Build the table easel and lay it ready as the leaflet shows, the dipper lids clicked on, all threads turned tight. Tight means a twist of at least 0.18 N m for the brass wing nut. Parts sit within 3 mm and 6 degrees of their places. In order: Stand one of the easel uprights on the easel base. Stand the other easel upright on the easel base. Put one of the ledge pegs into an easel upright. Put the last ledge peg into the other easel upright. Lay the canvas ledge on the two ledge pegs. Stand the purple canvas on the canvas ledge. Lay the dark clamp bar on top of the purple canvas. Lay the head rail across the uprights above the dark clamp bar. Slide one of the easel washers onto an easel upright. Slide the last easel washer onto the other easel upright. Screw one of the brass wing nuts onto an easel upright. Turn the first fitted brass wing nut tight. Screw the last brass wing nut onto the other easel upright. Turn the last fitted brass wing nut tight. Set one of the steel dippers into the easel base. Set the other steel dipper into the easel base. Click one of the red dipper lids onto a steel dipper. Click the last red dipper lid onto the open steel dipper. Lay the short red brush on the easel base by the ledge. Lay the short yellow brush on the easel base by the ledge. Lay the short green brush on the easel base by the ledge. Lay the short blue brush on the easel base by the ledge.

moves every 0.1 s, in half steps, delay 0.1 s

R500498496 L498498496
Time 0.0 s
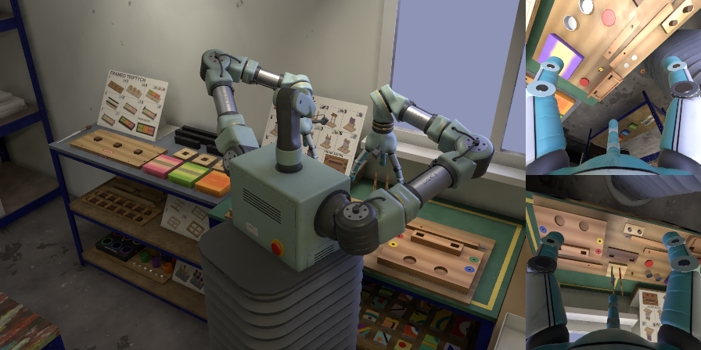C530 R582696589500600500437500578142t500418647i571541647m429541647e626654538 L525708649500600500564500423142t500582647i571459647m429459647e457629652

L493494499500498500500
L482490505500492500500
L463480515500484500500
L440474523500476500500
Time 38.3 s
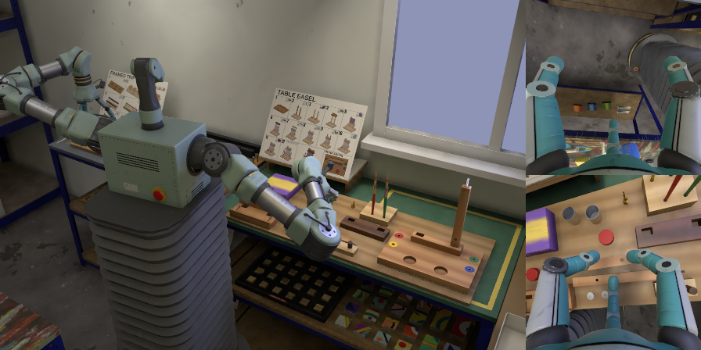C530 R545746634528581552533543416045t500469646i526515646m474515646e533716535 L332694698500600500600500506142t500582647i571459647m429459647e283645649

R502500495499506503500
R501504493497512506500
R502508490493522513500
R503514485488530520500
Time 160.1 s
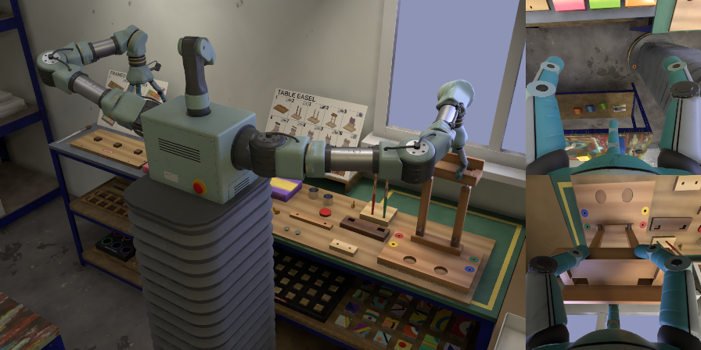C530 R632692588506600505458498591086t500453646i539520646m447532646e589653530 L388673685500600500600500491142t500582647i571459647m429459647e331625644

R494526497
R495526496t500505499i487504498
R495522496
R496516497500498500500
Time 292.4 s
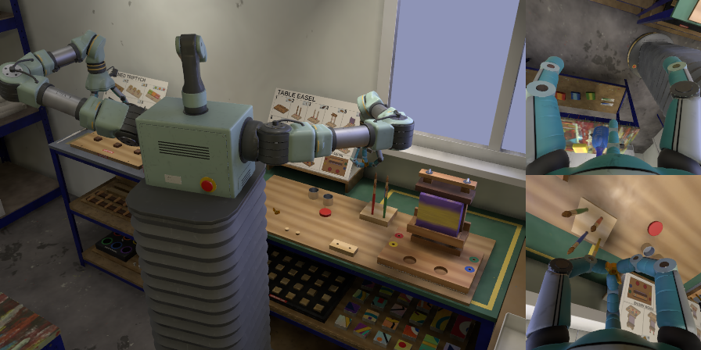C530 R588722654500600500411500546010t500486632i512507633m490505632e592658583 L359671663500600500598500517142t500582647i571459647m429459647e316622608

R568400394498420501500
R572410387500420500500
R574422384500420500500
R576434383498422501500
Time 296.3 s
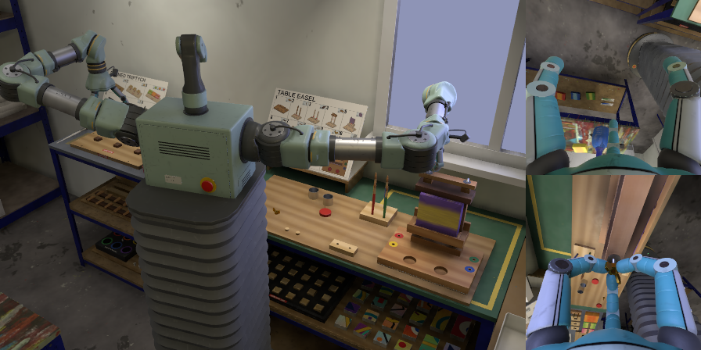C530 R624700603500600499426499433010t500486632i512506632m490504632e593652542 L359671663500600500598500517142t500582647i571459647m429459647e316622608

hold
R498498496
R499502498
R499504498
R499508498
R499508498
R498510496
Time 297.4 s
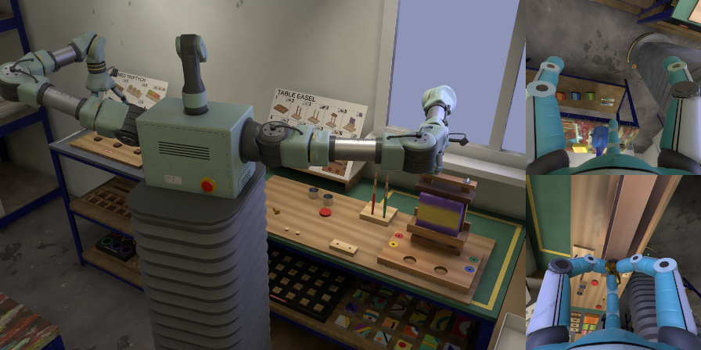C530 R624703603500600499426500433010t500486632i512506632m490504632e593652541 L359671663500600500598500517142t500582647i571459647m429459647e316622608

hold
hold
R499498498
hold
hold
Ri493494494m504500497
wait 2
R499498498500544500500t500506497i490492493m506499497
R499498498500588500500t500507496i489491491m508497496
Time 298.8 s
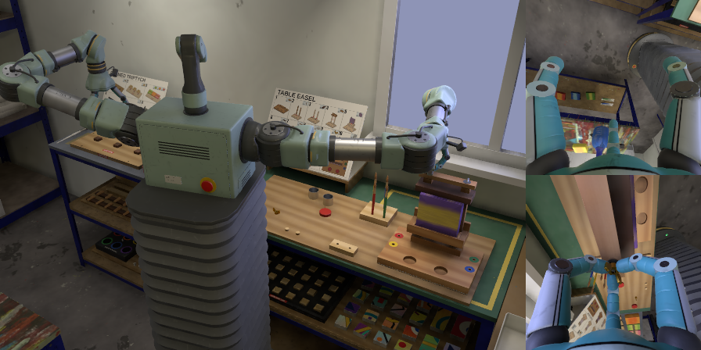C530 R624703603499600499400499492010t500486632i513506632m491505632e593652542 L359671663500600500598500517142t500582647i571459647m429459647e316622608

R501498497500640500500
R501498497500640500500
R498498496500640500500
R498498496500640500500
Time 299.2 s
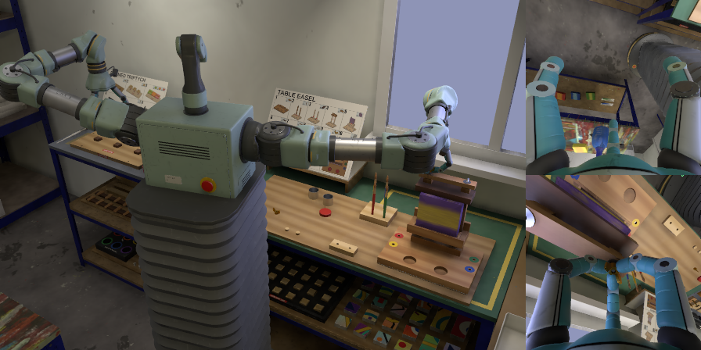C530 R625703603499600500424499565010t500486632i513506632m491505632e593652542 L359671663500600500598500517142t500582647i571459647m429459647e316622608

R498498496500640500500
R498498496500638500500
R497498495500638500500
R497498495500640500500
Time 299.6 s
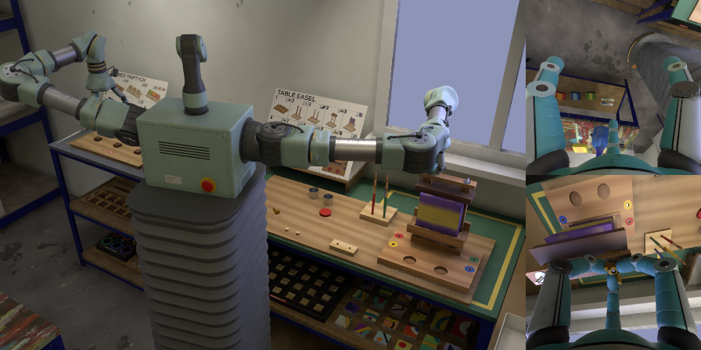C530 R625703603499600500492500600010t500486632i513506632m491505632e593653541 L360671663500600500598500517142t500582647i571459647m429459647e316622608

R497498495500640500500
R495498496500632500500i488493492m506496496
R496498497500596500500
R496498497500554500500
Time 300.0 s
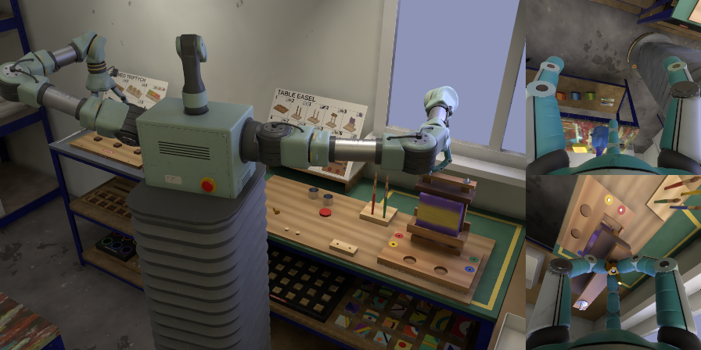C530 R625703603499600500563500578010t500486632i513506632m490505632e593653541 L360671663500600500598500517142t500582647i571459647m429459647e316622608

hold
Rt501507495
hold
hold
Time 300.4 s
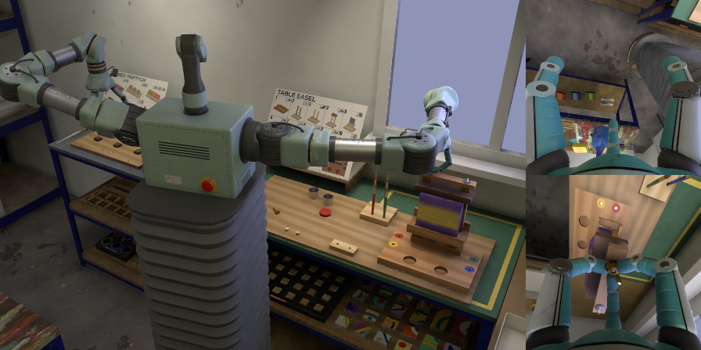C530 R625703603499600501574500567010t500486632i513507632m490505632e593653541 L359671663500600500598500517142t500582647i571459647m429459647e316622608

Rt500504498i494496496m503498498
R497496499t500500501i499500500m501500500
R499494498t500498500i501501500m499501500
Rt500497500i502501500m498501500
R497494499t500496499i503501499m497502499
R497494499499492498500t500492501i507503500m491505500
R497494499499456498500t500487500i510506500m488507500
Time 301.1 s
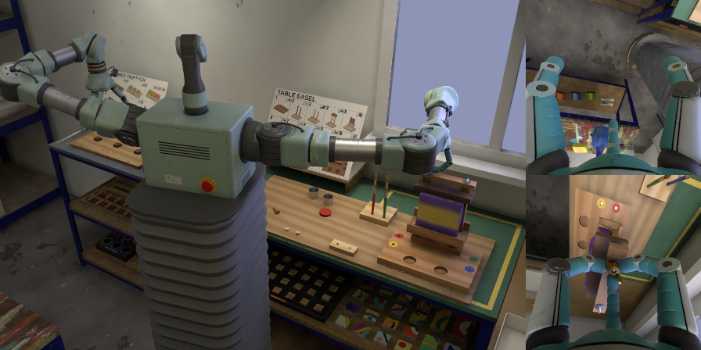C530 R625703603499600500574500567017t500482632i516508632m487507632e593653541 L360671663500600500598500517142t500582647i571459647m429459647e316622608

R499494498499412498500t500491501m490506501
R499496498500378500500t500496500i504503500
R499496498500362500500
R497496499500356500500m499501500
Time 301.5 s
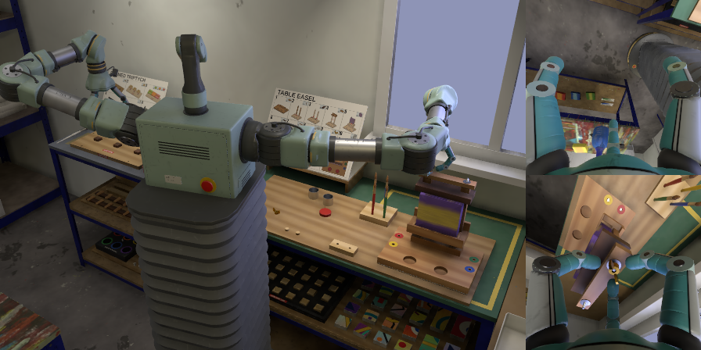C530 R625702603500600500535500594039t500472633i524514632m476513632e593653541 L359671663500600500598500517142t500582647i571459647m429459647e316622608

R497496499500356500500
R497496499500356500500
R499498498500356500500
R499496498500356500500
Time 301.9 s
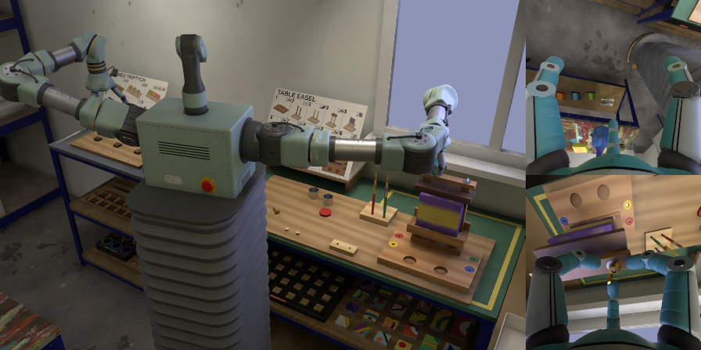C530 R625702603499600500456500590040t500472633i524514632m476514632e593653541 L359671663500600500598500517142t500582647i571459647m429459647e316622608

R497496499500354500500
R497496499500354500500
R497498499500356500500
R497498499500356500500
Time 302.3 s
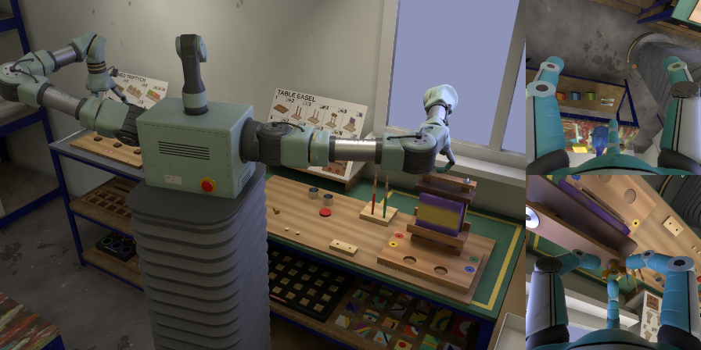C530 R625702603499600500404499529040t500472633i524514632m476514632e593653541 L359671663500600500598500517142t500582647i571459647m429459647e316622608

R497496499502356499500
R497496499502354499500
R499496498500356500500
R499496498500356500500
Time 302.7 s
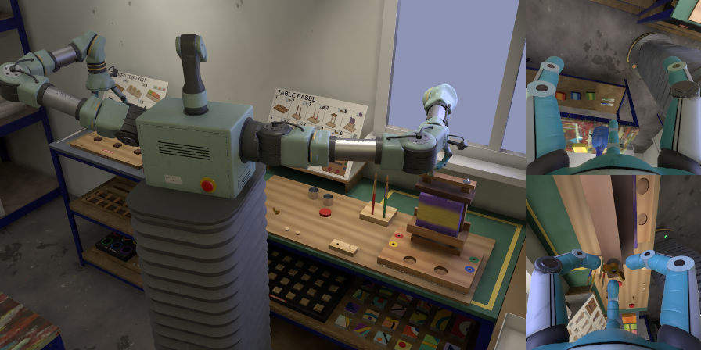C530 R625702603500600500413500450040t500472633i524514632m476514632e593653541 L359671663500600500598500517142t500582647i571459647m429459647e316622608

R499496498500356500500
R497496499500356500500
R497496499500356500500
R497496499500354500500
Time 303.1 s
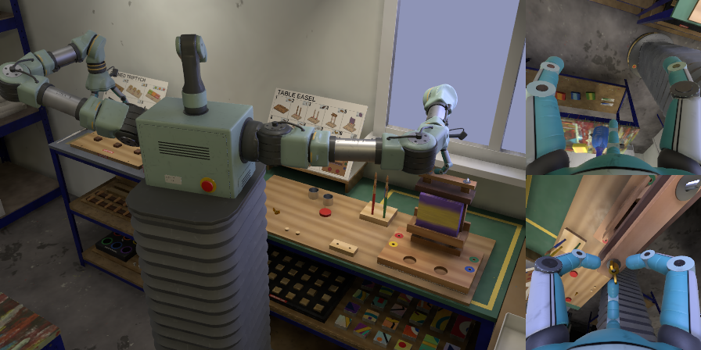C530 R625702603500600500476499403040t500472633i524514632m476514632e593653542 L359671663500600500598500517142t500582647i571459647m429459647e316622608

R499496498500354500500
R499498498500354500500
R499498498500356500500t500505500i496498500m504498500
R497498499501356502500
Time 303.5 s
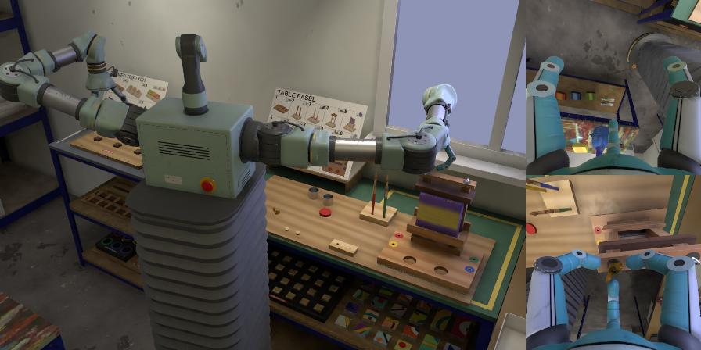C530 R625702603500600499555500416039t500472633i524514632m476514632e593653542 L359671663500600500598500517142t500582647i571459647m429459647e316622608

R497496499501364502500t500505500i496498500m504498500
R497496499500400500500t500503500i496498500m504498500
Rt500503500i496498500m504498500
Rt500503500i496498500m504498500
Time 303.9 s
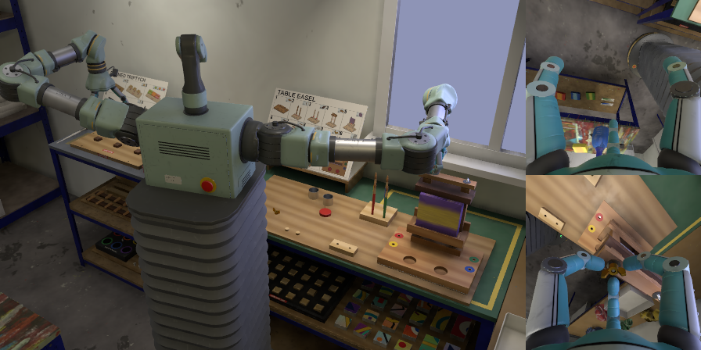C530 R624702603500600500596500470028t500478633i519511632m481511633e593653542 L359671663500600500598500517142t500582647i571459647m429459647e316622608

R499498498500494500500t500503500i496498500m504497500
Rt500504500i496498500m504497500
Rt500504500i496498500m504497500
Rt500504500i496497500m504498500
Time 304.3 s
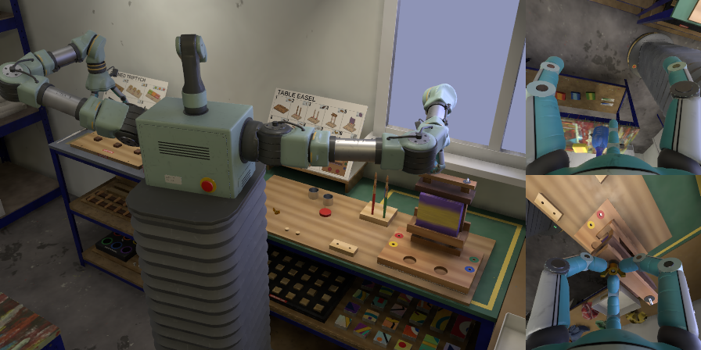C530 R625702603500600500597500476018t500483633i514508632m486508633e593653542 L359671663500600500598500517142t500582647i571459647m429459647e316622608

Rt500504500i496497500m501500500
Rt500502500i495498500m500501500
Rt500499500i495498500
Rt500501499i498500499m502499499
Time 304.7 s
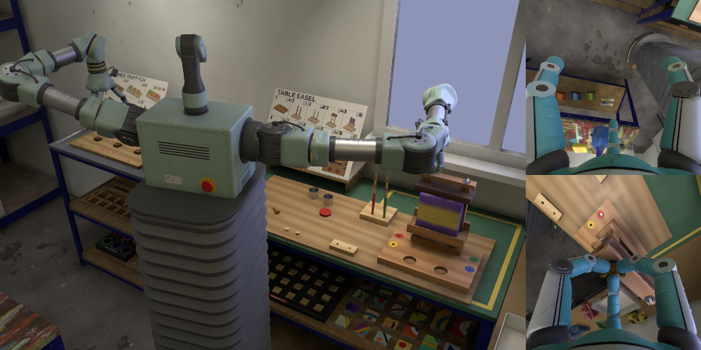C530 R625702604500600499597500476013t500486633i511506634m486508633e593653542 L359671663500600500598500517142t500582647i571459647m429459647e316622608

R498498496500524500500t500505497i495497495m507496496
R498498496500568500500t500508495i491495492m511494493
R499496498500608500500t500508495i489494491m512493491
R501496497500630500500t500504498i492498495m507495495
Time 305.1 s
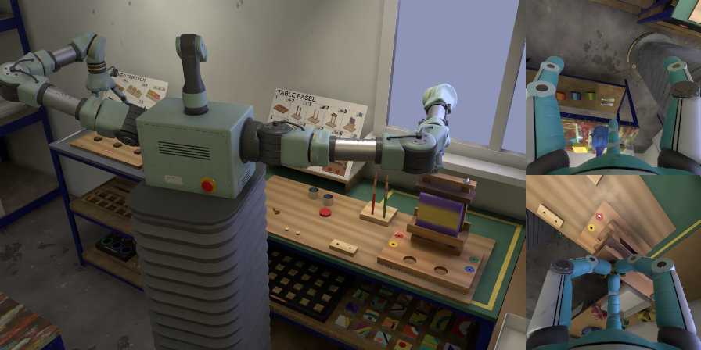C530 R625702603499600499586500449009t500488632i511504632m488508632e593653542 L359671663500600500598500517142t500582647i571459647m429459647e316622608

R501496497500638500500
R501498497502642499500t500504497i491499494m507494494
R498498496499644498500t500505497i490498494m508493494
R498498496499644498500t500506496i489498493m510493493
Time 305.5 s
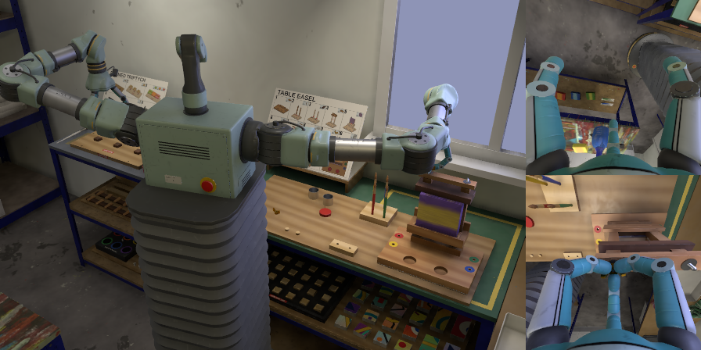C530 R625702603499600500525500403009t500488632i511504632m488508632e593653542 L359671663500600500598500517142t500582647i571459647m429459647e316622608

R498498496500644500500i488498493
R498498496500642500500m510492492
R498498496500642500500
R498498496500642500500
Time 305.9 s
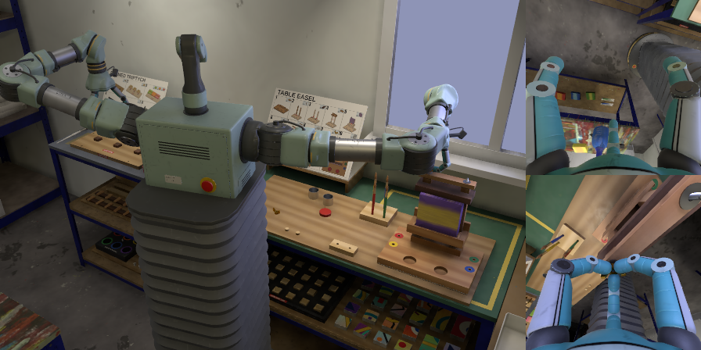C530 R625702603499600500447499415009t500488632i511504632m488508632e593653542 L359671663500600500598500517142t500582647i571459647m429459647e316622608

R498498496499644498500
R498498496499644498500
R496498497500644500500
R496498497500644500500i487499492
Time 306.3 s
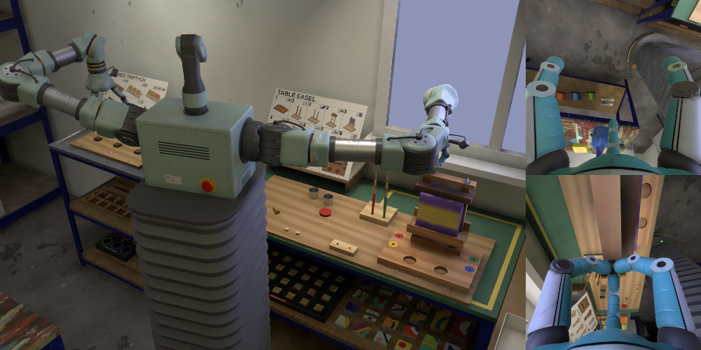C530 R625702603500600500402500479009t500488632i511504632m488508632e593653541 L359671663500600500598500517142t500582647i571459647m429459647e316622608

R496498497500644500500
R496498497500642500500
R496498497500642500500
R497498499500642500500
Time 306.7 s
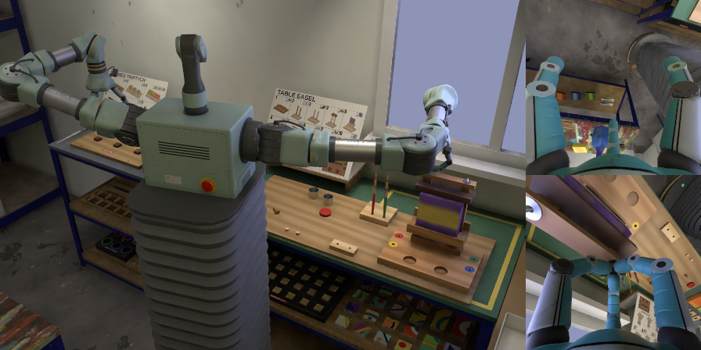C530 R625702603500600500417500556009t500488632i511504632m488508632e593653541 L359671663500600500598500517142t500582647i571459647m429459647e316622608

R497498499500644500500
R497498499500644500500i487500492
R497498499500644500500
R497498499500644500500
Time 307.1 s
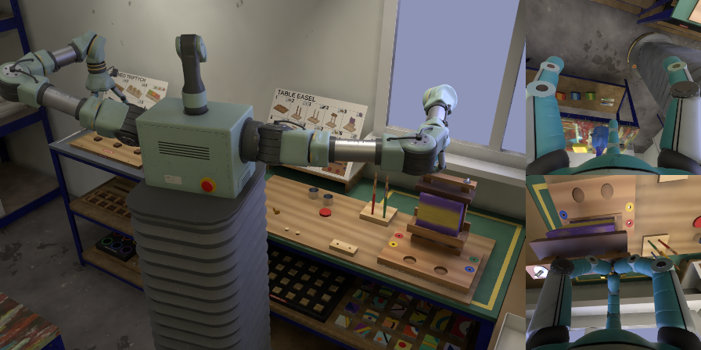C530 R624702603500600500483500599009t500488632i510504632m487508632e593653541 L359671663500600500598500517142t500582647i571459647m429459647e316622608

R497498499500642500500
R498498501500642500500
R498498501500618500500
R497498499500576500500i487501493m510491492
